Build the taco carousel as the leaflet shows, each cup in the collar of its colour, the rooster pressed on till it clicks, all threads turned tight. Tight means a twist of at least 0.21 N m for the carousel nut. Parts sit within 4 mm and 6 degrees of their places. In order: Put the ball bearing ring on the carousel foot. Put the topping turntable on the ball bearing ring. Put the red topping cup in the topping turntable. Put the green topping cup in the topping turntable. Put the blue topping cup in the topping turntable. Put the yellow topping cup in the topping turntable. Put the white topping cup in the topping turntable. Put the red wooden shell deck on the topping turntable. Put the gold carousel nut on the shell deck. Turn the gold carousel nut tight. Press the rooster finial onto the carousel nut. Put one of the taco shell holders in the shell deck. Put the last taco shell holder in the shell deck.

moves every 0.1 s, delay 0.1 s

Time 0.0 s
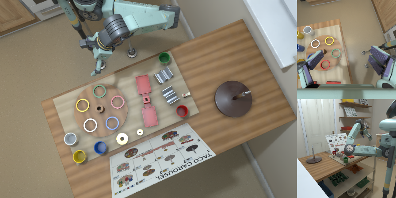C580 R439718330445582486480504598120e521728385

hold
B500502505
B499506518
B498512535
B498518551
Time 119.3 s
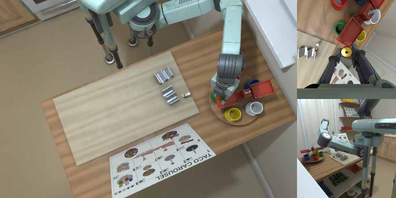C580 R579722295514598485583481447028e574696386

R553491513510475513500
R550497509507481507500
R544504505504488503500
R530509499501494500500
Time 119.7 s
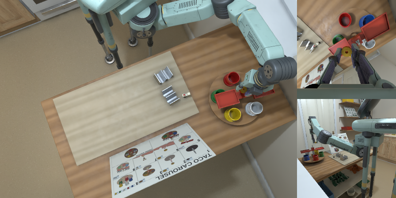C580 R598719300499600499596501473028e573695379

R517510497
R506506496
R502502498
hold
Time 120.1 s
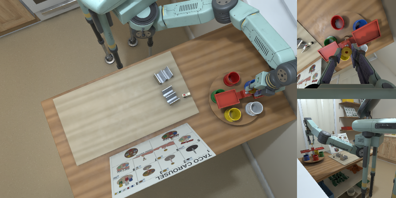C580 R607722300499600500598501479028e574696376

hold
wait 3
R499503500
R499506500
R500507500
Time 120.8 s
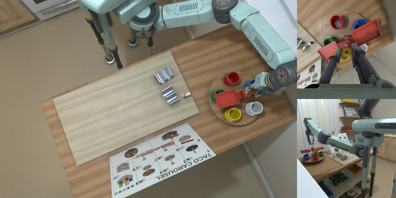C580 R607723299499600500598501478028e574697376

R500506500
R500506500
R500505500
R500503500
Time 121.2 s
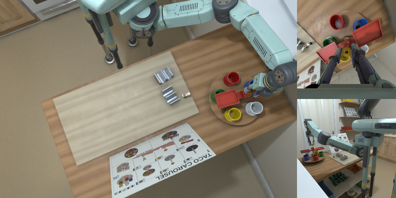C580 R607726300499600500598501478028e574698377

hold
hold
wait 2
R500504500
R500508500
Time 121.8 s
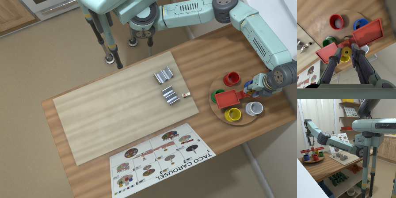C580 R607726300499600500598501478028e575698377

R500511500
R500509500500502500500
R500506500500513500500
R500502500500527500500
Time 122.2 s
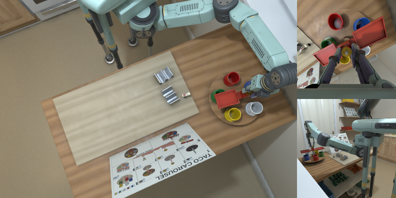C580 R607730299499600500596501471028e576700378

R500500500500542500500
R500500500500552500500
R500500500499557500500
R500500500499557500500e500500501
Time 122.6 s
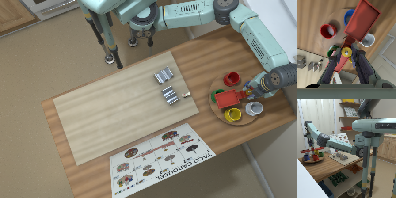C580 R607730299499600501564501423028e576702377

R500500500499558500500
R500500500499558500500
R500500500499557500500e501501501
R500500500499557500500e499496502
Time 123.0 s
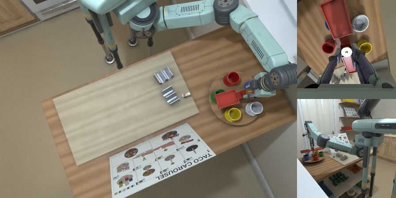C580 R607731299500600501476501403028e577703377

R500500500499558501500
R500500500499558501500
R499500500499558501500e500499501
R499500500499558501500
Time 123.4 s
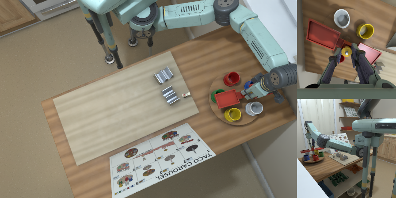C580 R607731299500600500412500453028e577703377

R499500500499558501500
R499500500499559501500e501502500
R499500500499557501500e498495502
R499500500499558501500
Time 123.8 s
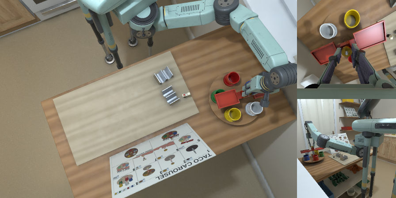C580 R607731299500600500406500534028e576702378

R499500500500557501500
R499500500500558501500e500500499
R499500500499557500500e499496501
R499500501499559500500
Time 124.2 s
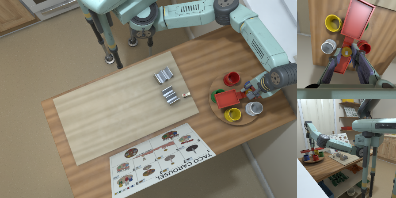C580 R607731299499600500462500592028e576702378

R499500501500558500500
R499500501500558500500e500498499
R499500501499557500500e499495501
R500500501499556500500
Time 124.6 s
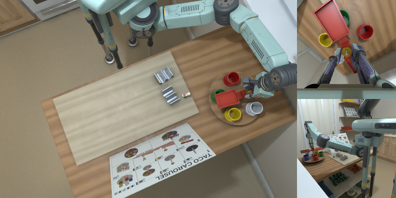C580 R607731299499600500534500594028e577703377

R500500501499547501500
R500500501500536501500
R500500500500521500500
hold
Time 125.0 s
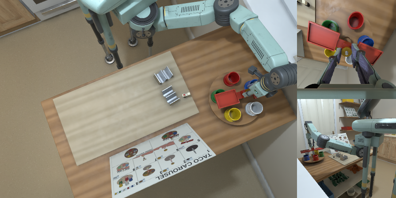C580 R607731299499600500582501557028e577704377

hold
hold
R500500501500487500510
R500500501500471500500
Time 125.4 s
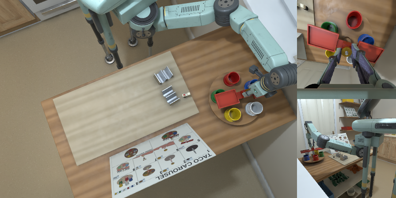C580 R607731299499600500583501556028e577704377

R500500501501457500500
R500500500501448500500
R500500499500444500500
R500500500500443500500
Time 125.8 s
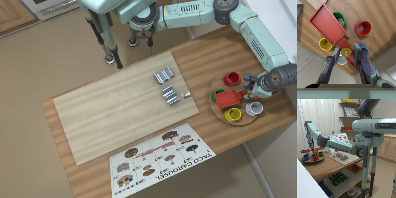C580 R607731299499600500522500598038e576701378

R500499500500443500500
R500500500500442500500
R500499500500443500500
R500500500501442500500
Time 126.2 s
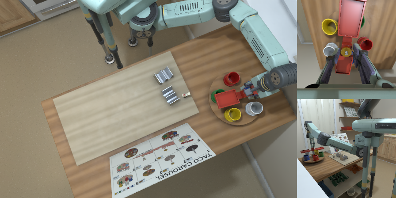C580 R607731300499600500452500588038e575699379

R500499500501442500500e493486501
R500500500500443500500
R500499500500442499500
R500500500500443500500e500499500
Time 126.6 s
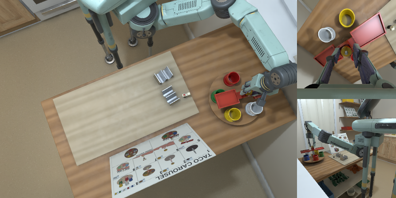C580 R607731300499600500403499522038e572693379

R500499500500443500500
R500501500501442500500e500501500
R500499500501442500500e500500499
R500500500500441500500e500500500
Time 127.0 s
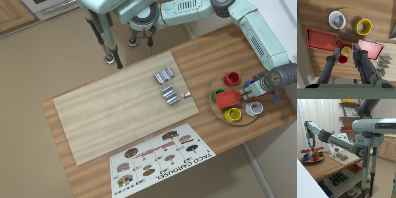C580 R607730299499600500424500435038e572693379

R500500500500443500500e501502500
R500500500501443500500
R500500500501442500500e500500499
R500499500501441500500e500500500
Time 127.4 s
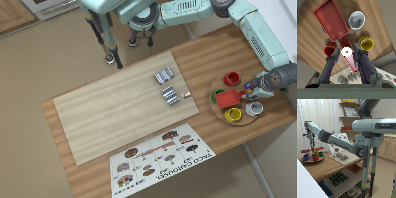C580 R607730299499600500486500401038e572693379

R500500500500442500500e500500501
R500500500500442500500e501501500
R500500500501442500500
R500500500501444500500e500500499
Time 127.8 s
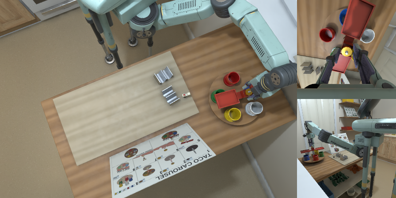C580 R607730300499600500572501430038e572692379

R500499500501451499500e501503500
R500500500500465500486
R500500500500489500500
R500500500500514500500
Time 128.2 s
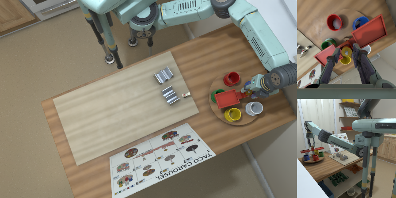C580 R607730300499600501597501474033e572693379

R499500500500535500500
R500500500499548500500
R500500500499554500500
R499500500500555500500
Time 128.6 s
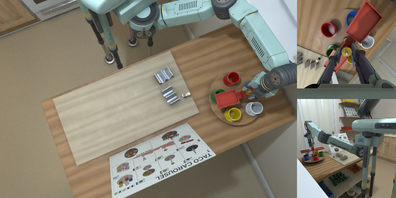C580 R607730300500600500570501429028e573695379

R499500500500555500500
R499500500500555501500
R499500500500555501500
R499500500500556501500
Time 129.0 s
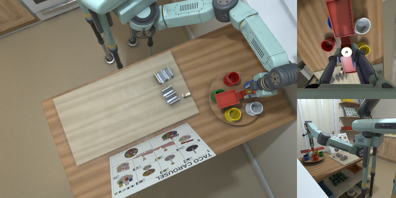C580 R607730299500600501499501400028e575698378

R499500500499555501500
R499500500499554501500
R499500501500555501500
R499500501500555500500e500500501
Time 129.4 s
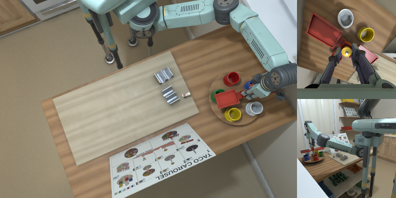C580 R607730299500600500421500439028e577703377

R499500501500555501500
R499500501500555501500
R499500501500555501500e501503500
R499500501500555501500e498496502
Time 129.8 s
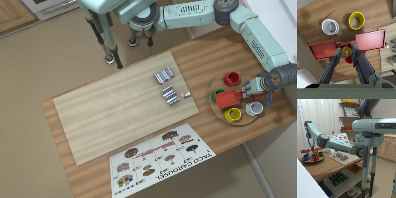C580 R607730299500600500401500514028e577703377

R499500501500554501500
R499500501500555501500
R499500501500556500500e500499501
R499500501500554500500e498495502
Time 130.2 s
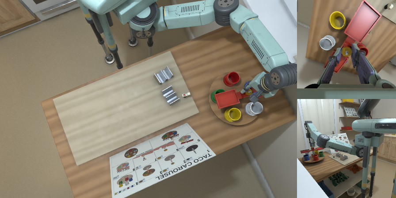C580 R607730299499600500433500574028e577703377

R500500501500555500500
R500500501500555501500
R500500501500555501500e500500500
R500500501500555500500e498495502
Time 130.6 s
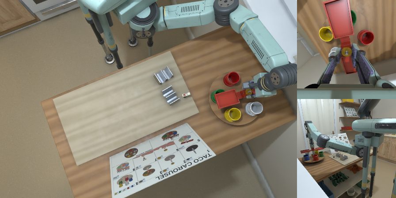C580 R607730299499600500506500600028e577703377

R500500501499555500500
R500500501499553500500
R500500501500543500500
R500500500500530500500
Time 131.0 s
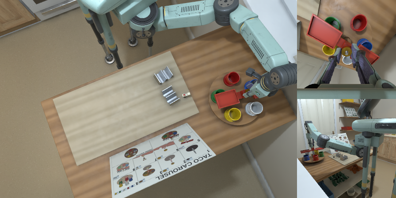C580 R607730299499600500573500568028e577703377

R500500500500516501500
hold
hold
hold
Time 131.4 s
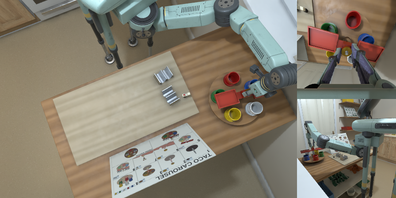C580 R607730299499600501586501552028e577705377

R500500500500490500510
R500500500500478500500
R500500500500463500500
R500500500500452500500
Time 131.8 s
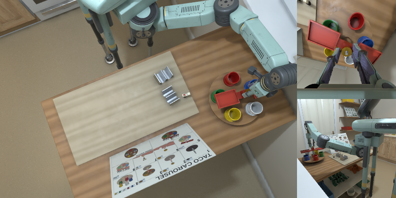C580 R607731299499600500567500574038e577704377

R500500500501446500500
R500500500501445500500
R500500500500445500500
R500500501500445500500
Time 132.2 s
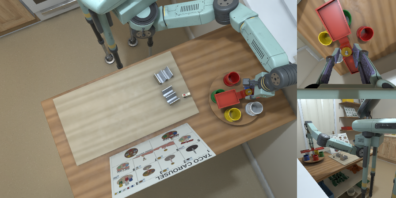C580 R607731299499600501505500600038e576701377

R500500501500445500500e495488504
R500500500500446500500
R500500500501446500500
R500500500501445500500
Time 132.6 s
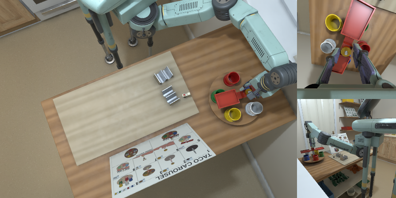C580 R607731300499600500432499573038e574697379

R500499499500446499500
R500499500500446499500
R500500500500446500500e499498500
R501500500500444500500
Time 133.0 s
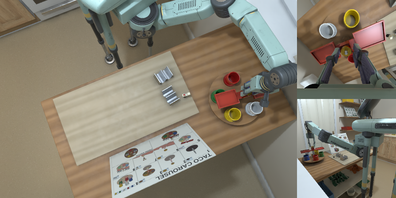C580 R607730299500600500400500503038e572693379

R500501500500445500500e499497500
R500499500501445500500e501502500
R500500501501445500500
R500501500500446500500e501501500
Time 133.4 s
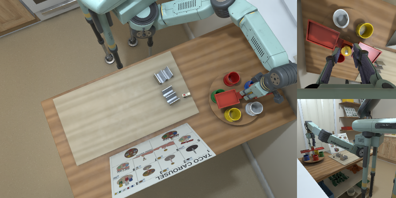C580 R607731300499600501435500424038e572692379

R500500500500445500500e500501500
R500500500500446500500
R500499500501445500500e500501499
R499500500501445500500
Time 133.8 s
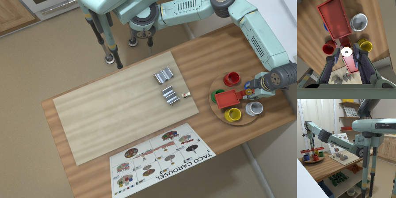C580 R607730300500600500509500400038e572692379

R500501500500445500500e501500500
R500500500500445500500e502502500
R500500500501445500500
R500500500501446500500
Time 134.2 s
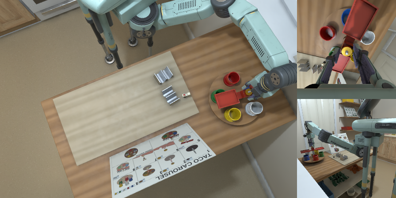C580 R607731300499600500571501430038e572693379

R500499500500458500500
R500500500500471500485
R500500500500494500500
R500500500500516500500
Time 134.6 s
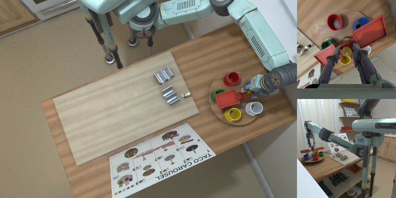C580 R607731299499600501597501476034e570690379

R500500500500535500500
R500500500500548500500
R500500500499554500500
R500500500499556500500
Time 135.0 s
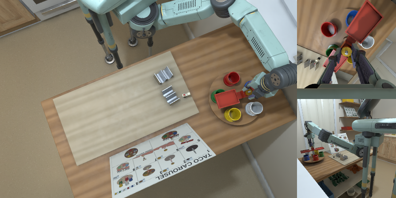C580 R607731299500600501571501430028e572692379

R499500500499556500500
R499500500500555500500
R499500500500555501500
R500500500500555501500
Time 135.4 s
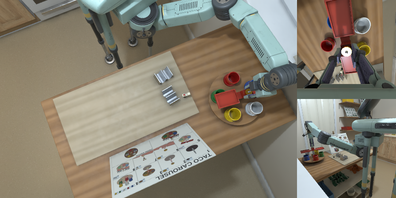C580 R607731299500600501488501401028e574697379

R499500500499555501500
R499500500499555500500
R499500500499555500500
R499500500500555501500
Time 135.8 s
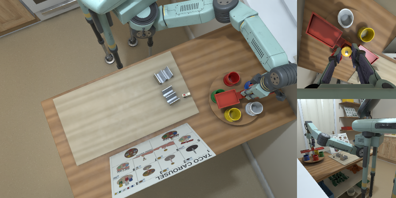C580 R607731299500600500427500432028e576700378

R499500500500554501500
R499500501500556501500e501502499
R499500501499555501500
R499500501499554501500
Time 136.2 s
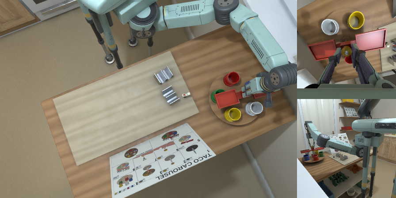C580 R607731299500600500400500504028e577702378

R499500500500555501500e500501499
R499500500500555500500e498494500
R499500501500556500500
R499500501500555501500
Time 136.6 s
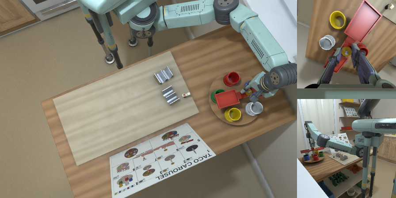C580 R607731299500600500432500574028e577702378

R499500501500555501500e501503499
R499500501500555500500e498495501
R499500501500556500500
R499500501500555500500
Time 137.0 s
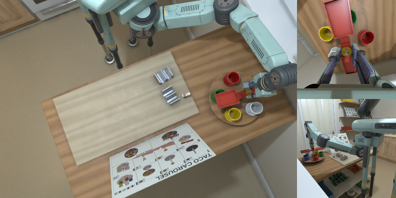C580 R607731299500600500506500600028e577703378

R500500501500555501500
R499500501500552501500
R499500501500543500500
R499500501500530500500
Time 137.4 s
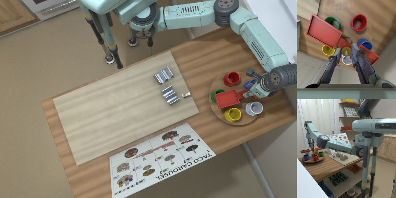C580 R607731299499600500573500568028e577705377

R500500501500516501500
hold
R500500501500501500500
hold
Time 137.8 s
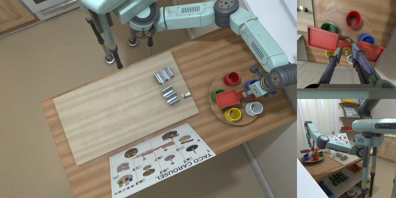C580 R607731299499600500586501552028e578706376

hold
R500500501500489500510
R500500501500477500500
R500500500501463500500
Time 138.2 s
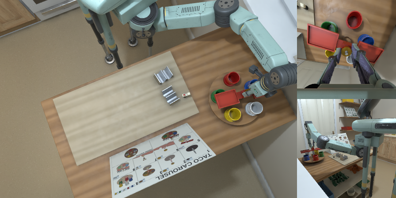C580 R607731300499600500577500564034e578705377

R500500499501453500500
R499500499500447500500
R500500500500445500500
R500500501500446500500
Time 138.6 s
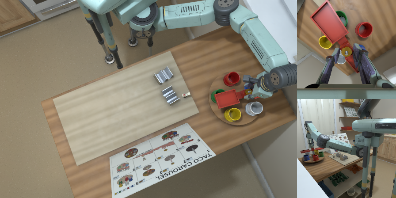C580 R607731299499600500525500597038e577704377

R500500500500444500500
R500500500500444500500e496488503
R500500500500446500500
R500500500501445500500
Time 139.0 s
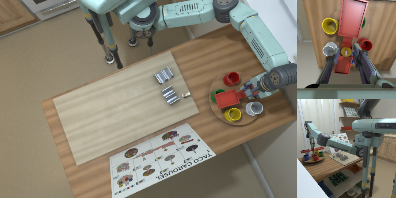C580 R607731299499600500448500585038e576700378

R500500500501445500500
R500500500500445500500
R500500501500444499500
R500500500500444500500
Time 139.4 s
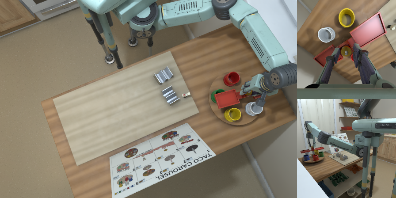C580 R607731300499600500401499513038e573695379

R500499500500445500500
R501500500500446500500e499499500
R500499500501445500500
R500500500501445500500e501502499
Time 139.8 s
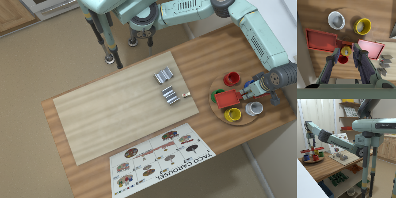C580 R607731300499600500422499438038e572693379

R500499500500446500500e501501500
R500501500500445500500
R500500500501445500500e500500500
R500500500501445500500
